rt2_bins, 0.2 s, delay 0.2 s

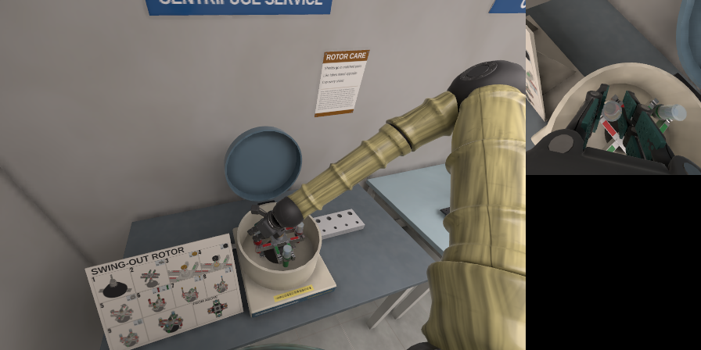R 601 -148 211, 45 30 -84, 54 -84 -1, 27. Base. Camera 133 -26 855, 75 -23 -62, -29 -96 0

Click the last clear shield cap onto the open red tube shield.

0 129 128 126 125 131 128 221 128 128 128
